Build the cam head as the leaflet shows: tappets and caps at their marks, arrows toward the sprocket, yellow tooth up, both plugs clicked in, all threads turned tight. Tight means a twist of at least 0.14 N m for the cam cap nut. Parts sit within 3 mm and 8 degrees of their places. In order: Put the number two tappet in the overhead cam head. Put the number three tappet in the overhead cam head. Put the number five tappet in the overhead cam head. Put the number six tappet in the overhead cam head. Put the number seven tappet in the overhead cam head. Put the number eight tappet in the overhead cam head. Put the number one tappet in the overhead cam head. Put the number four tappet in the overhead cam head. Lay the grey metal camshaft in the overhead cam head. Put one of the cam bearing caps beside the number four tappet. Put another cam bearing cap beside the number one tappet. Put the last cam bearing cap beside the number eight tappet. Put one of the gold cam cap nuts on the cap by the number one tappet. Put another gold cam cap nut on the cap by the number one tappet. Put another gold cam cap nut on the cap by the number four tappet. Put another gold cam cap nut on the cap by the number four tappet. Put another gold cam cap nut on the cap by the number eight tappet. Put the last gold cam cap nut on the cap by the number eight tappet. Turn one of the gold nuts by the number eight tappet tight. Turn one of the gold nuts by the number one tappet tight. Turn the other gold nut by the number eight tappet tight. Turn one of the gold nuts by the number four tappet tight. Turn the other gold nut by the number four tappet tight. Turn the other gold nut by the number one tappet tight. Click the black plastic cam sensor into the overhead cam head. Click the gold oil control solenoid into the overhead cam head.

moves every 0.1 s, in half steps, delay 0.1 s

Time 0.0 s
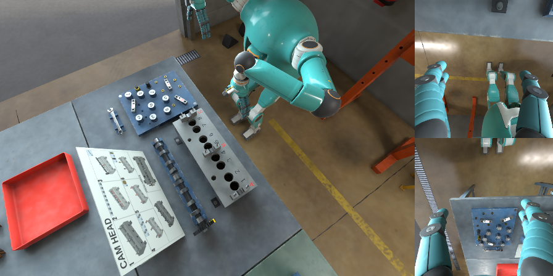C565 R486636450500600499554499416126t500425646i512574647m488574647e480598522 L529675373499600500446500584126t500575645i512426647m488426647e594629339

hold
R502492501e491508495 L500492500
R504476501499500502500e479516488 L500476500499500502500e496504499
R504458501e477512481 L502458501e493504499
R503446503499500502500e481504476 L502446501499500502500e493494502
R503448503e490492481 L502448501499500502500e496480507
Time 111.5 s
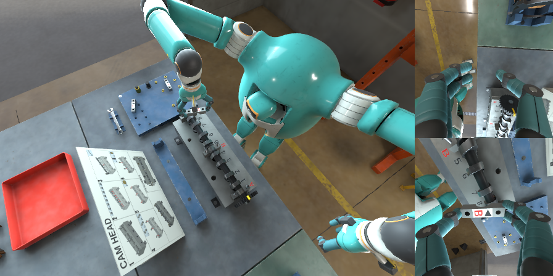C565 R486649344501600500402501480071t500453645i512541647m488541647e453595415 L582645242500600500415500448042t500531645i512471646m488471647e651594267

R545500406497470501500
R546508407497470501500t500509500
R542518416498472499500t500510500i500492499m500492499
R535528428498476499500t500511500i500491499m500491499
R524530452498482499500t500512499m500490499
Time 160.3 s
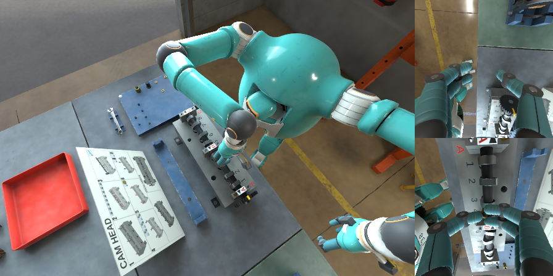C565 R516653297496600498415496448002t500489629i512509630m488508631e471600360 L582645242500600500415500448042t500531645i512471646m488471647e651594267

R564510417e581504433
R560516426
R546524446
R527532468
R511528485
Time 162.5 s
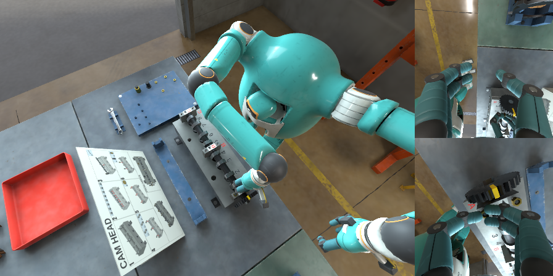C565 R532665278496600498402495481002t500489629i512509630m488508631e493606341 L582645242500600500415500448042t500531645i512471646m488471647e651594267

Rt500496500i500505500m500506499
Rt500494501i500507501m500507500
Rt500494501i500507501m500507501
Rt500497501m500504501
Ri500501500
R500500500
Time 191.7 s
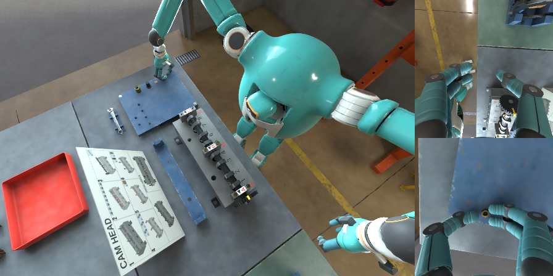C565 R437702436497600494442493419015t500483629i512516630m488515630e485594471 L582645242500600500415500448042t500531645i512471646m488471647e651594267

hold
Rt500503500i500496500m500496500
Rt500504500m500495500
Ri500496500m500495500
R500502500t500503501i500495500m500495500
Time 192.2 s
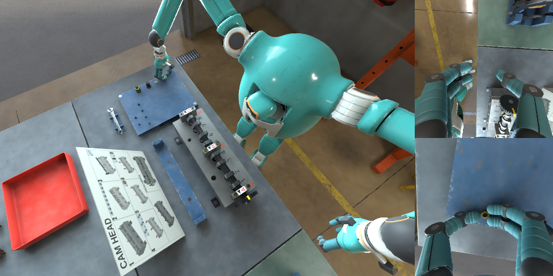C565 R437702436497600494442493419008t500487629i512512630m488512631e484594471 L582645242500600500415500448042t500531645i512471646m488471647e651594267

Rt500503501m500495500
Rt500503501i500495500m500495500
Rt500498501i500495500m500501500
Rt500500499i500499500m500499499
Rt500502498i500498498m500497498
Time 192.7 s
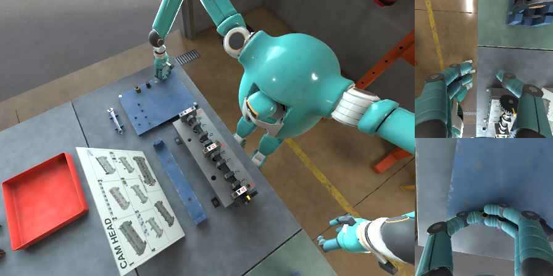C565 R437702436497600494442493419003t500488629i512508631m488508631e484594471 L582645242500600500415500448042t500531645i512471646m488471647e651594267

Ri500499498
Rt500503499i500498498
Rt500504499m500496499
hold
hold
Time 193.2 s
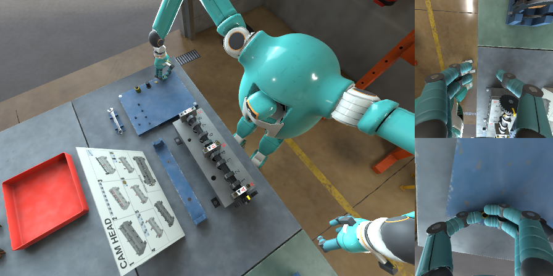C565 R437702436497600494442493419002t500489629i512509630m488508631e484594471 L582645242500600500415500448042t500531645i512471646m488471647e651594267

Rt500505498i500496498m500495497
hold
R500500500
R500492500e508502506
R502480496
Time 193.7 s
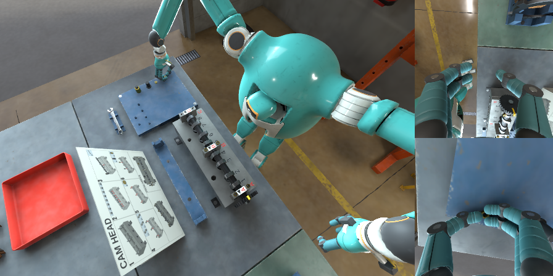C565 R437702436497600494442493419002t500489629i512509630m488508631e484594471 L582645242500600500415500448042t500531645i512471646m488471647e651594267

R506466487500502500500t500506497i500495497m500494496
R511456472500504500500
R519450447500506500500
R527444425500506500500
R532444414501506498500
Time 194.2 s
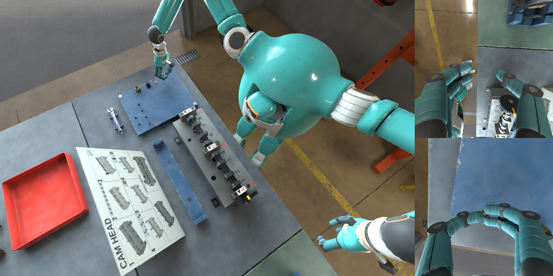C565 R440691428496600494439493421002t500489629i512509631m488508631e489592473 L582645242500600500415500448042t500531645i512471646m488471647e651595267

R534448410501506498500
R534452410500508500500
R535454408500508500500
R537454407499506497500
R536456405499506497500
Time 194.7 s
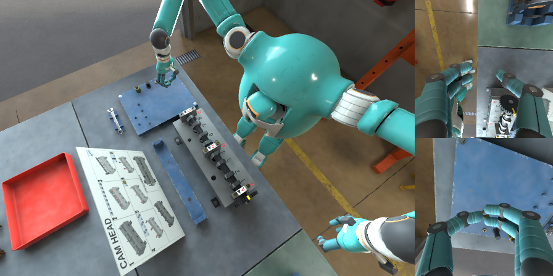C565 R450677403496600495434494425002t500489629i512509631m488508631e484593470 L582645242500600500415500448042t500531645i512471646m488471647e651595267

R536458406500508500500
R536460406500508500500
R536462405500508500500
R535464402500508500500e419548411
R535466402500506500500e429538395
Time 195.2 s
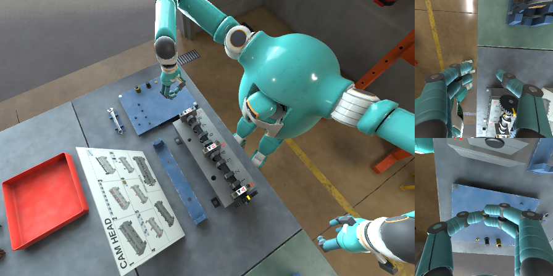C565 R460665377496600495429494430002t500489629i512509631m488508631e464604457 L582645242500600500415500448042t500531645i512471646m488471647e651595267

R536470405500506500500
R533480416500506500500
R529494432500506500500
R516506459
R506512483
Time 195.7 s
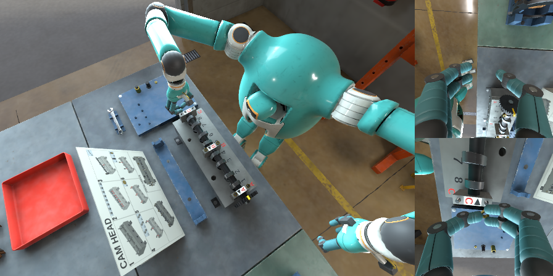C565 R469660354496600496425494434002t500489629i512509631m488508631e450613429 L582645242500600500415500448042t500531645i512471646m488471647e651594267

R502510496
hold
hold
hold
R498508499
R497514501500502500500
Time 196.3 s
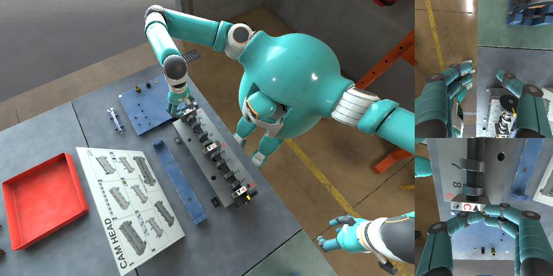C565 R470662353496600496425494434002t500489629i512509631m488508631e449614426 L582645242500600500415500448042t500531645i512471646m488471647e651594267

R497514501500508500500
R498510499500518500500
R501510498500540500500
R501508498500558500500
R501504498500542500500
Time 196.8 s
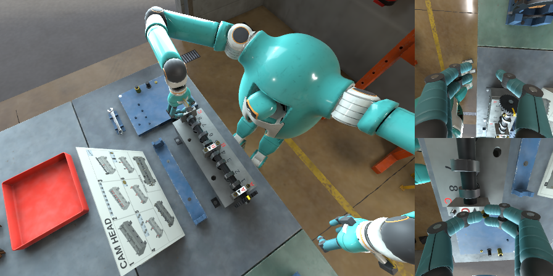C565 R469665353495600497415494447002t500489629i512509630m488508631e449615426 L582645242500600500415500448042t500531645i512471646m488471647e651594267

hold
R500504500
hold
Rt500504498i500496498m500495498
Rt500501499i500499499m500498499
Rt500499500i500501500m500501500
Rt500498500i500502500m500502500
Rt500497500i500504500m500504500
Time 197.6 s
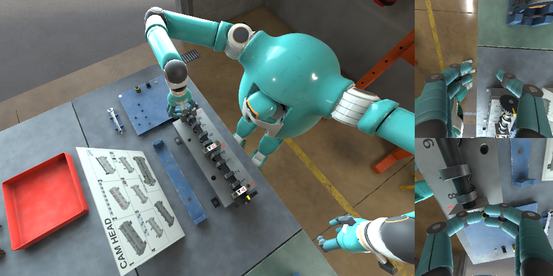C565 R469665353495600497407494464003t500488629i512509630m488508631e449615425 L582645242500600500415500448042t500531645i512471646m488471647e651594267

Rt500496500i500505500m500505500
Rt500495500i500506500m500507500
Rt500498500i500504500m500505500
Ri500502501
Rt500500501
